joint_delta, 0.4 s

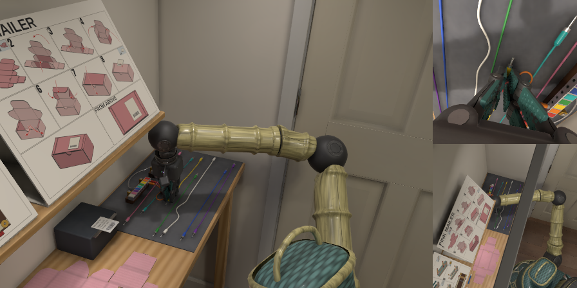R joints 141 38 65 100 -62 -100 -65, 675 -189 22, 10 -19 -98, 88 47 0, 7. Torso joints 98. Base. Camera -118 454 763, 60 -64 -48, -70 -71 6

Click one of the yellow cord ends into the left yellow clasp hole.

R503500498499500502512501
